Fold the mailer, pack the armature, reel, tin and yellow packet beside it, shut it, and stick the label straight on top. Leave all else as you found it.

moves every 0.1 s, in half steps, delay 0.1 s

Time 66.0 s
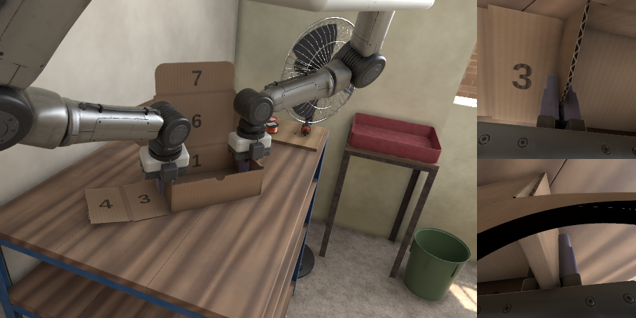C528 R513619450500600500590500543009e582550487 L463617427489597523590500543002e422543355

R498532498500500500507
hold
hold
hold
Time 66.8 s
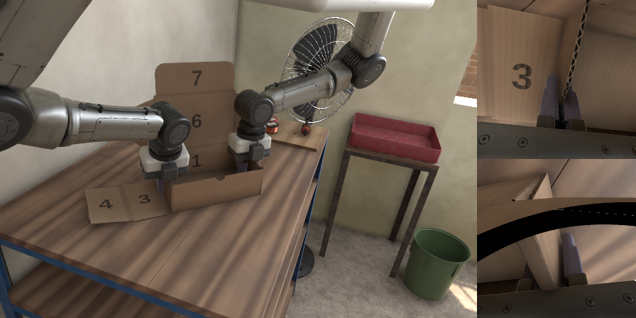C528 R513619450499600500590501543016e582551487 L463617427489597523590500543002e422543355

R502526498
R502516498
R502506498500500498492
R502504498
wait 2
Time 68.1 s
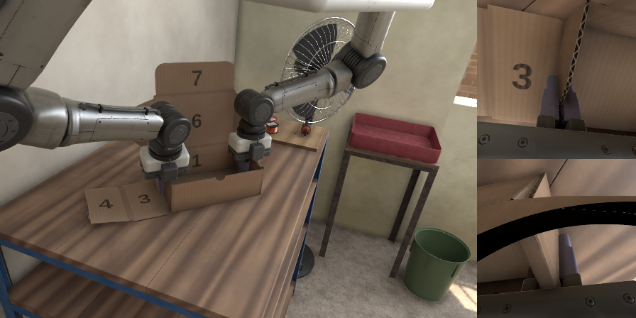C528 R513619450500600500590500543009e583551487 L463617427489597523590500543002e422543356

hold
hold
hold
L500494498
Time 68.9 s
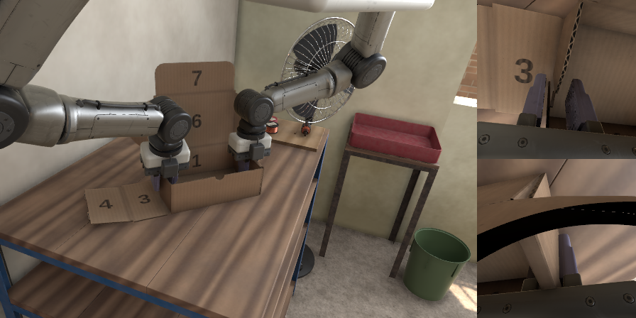C528 R513619450500600500590500543009e583551487 L464613426489597523590500543026e421542354

L490422478493500496500e468468489
L470436479485500495500
L444458482477500491500
L421488478474500488473
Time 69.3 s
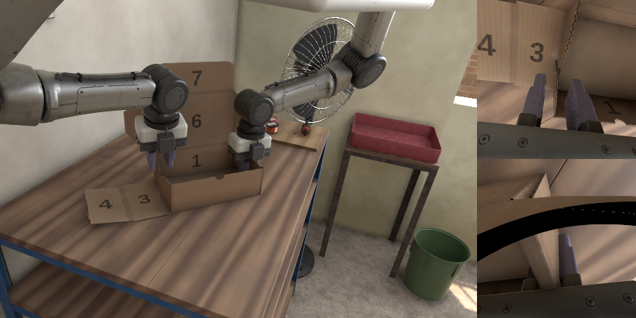C528 R513619450500600500590500543009e583551487 L462597422491598518590500543026e415536352

L401518474476500487500
L395542466482500490500
L398558461
L408564459496500499500e490478469
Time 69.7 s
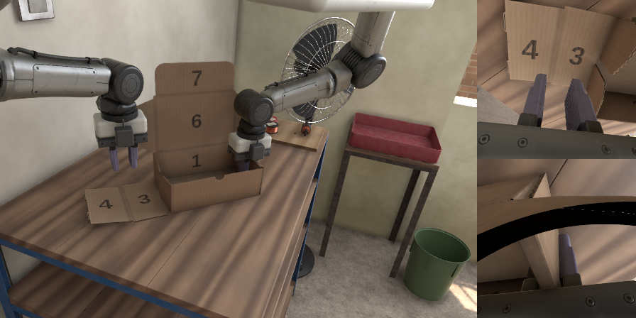C528 R513619450500600500590500543009e583551487 L442600416500600501590500543021e407526347

L424564462e494486480
L441552471
L463538480
L480524490
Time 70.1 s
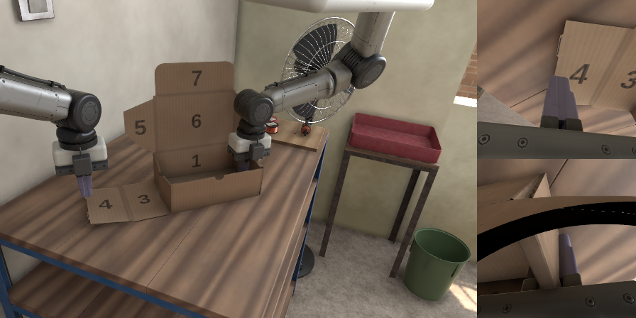C528 R513619450500600500590500543009e583551487 L425613409500600500590500543000e406523342

hold
hold
hold
L500508498
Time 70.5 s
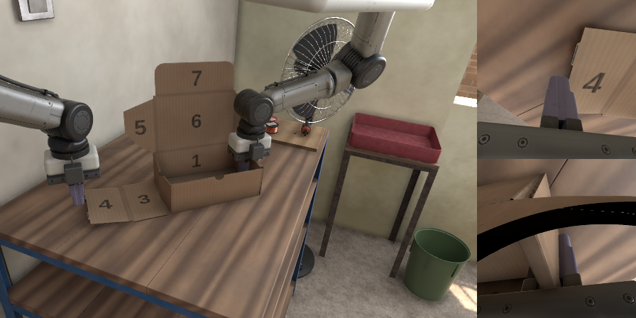C528 R513619450500600500590500543009e583551487 L423616408500600500590500543000e406524342

L500516498
L500524498
L500530500
L500528500
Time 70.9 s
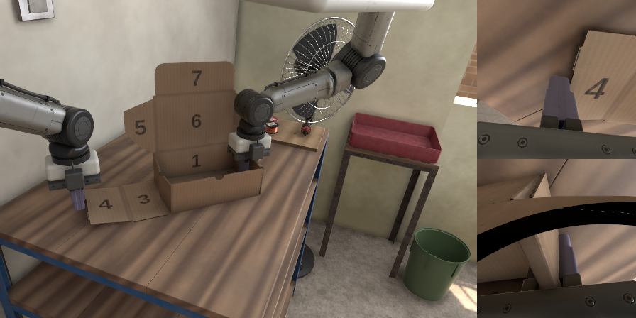C528 R513619450500600500590500543009e583551487 L423620407500600500590500543000e407525343

L502518500
L509508504
L517502508
L513500505
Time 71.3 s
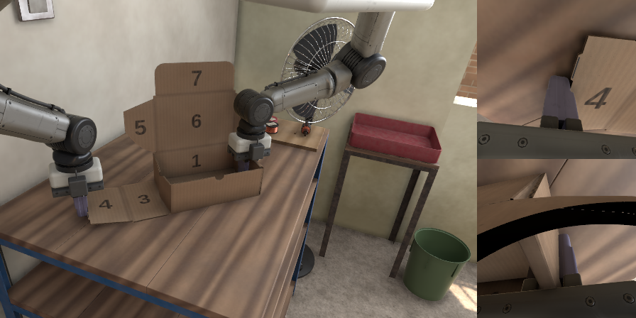C528 R513619450500600500590500543009e583551487 L424623408500600500590500543000e409528344

R500506498500500500500
L510490502
L511478504
L513470505
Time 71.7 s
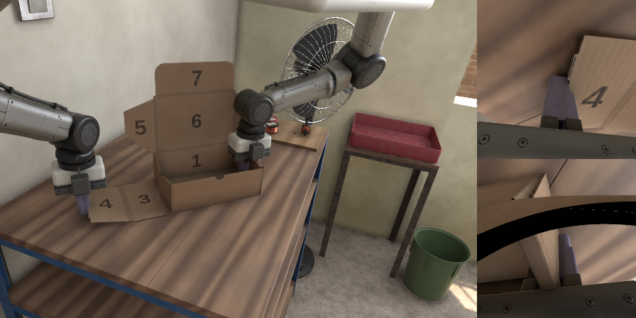C528 R513619450500600500590500543009e582551487 L425622408499600500590501543000e409528344

L517468508
L521468508
L522468511
L528468512
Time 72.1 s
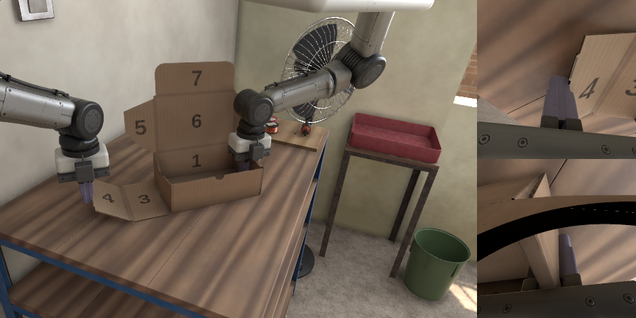C528 R513619450500600500590500543009e583551487 L427615410500600500590501543000e408526343

L530472512500500498540
L521482508500500498540
L509494504500500500540
L504500501500500500540
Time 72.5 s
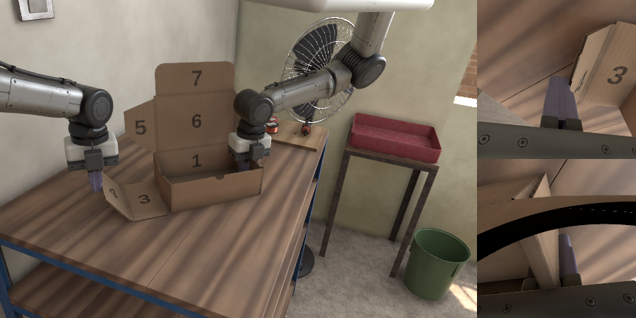C528 R513619450500600500590500543009e582551487 L432610412500600500590500543000e407525344

L504502501502500498540
L504502501502500498540
L502500498500500500540
L502500498500500500540
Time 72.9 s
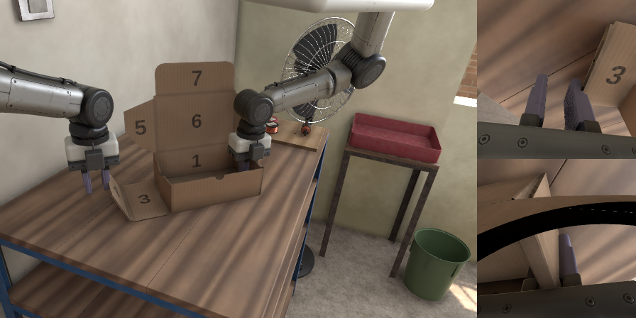C528 R513619450500600500590500543009e582551487 L432610412500600500590500543028e407526343

L500502500500500500538
L500502500
hold
hold
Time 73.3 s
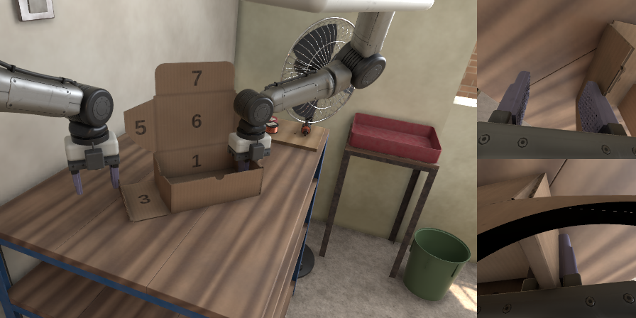C528 R513619450500600500590500543009e582551487 L432609412500600500590499543064e407525343

hold
hold
L502502500500500500500
L513490505504500491500e494490501
L524476511508500481500
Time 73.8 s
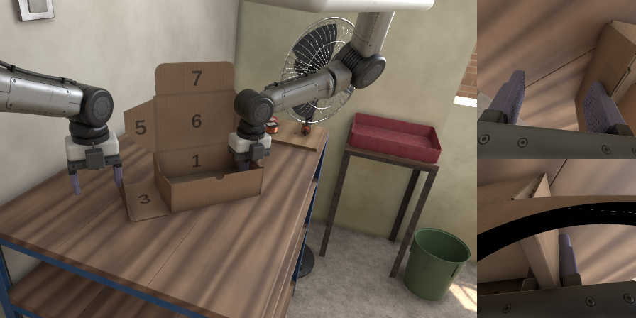C528 R513619450500600500590500543009e582551487 L433609412502600501590498543070e407525343

L532472515511500476500
L535476517513500476500
L539480518513500476500
L541484519512500474500
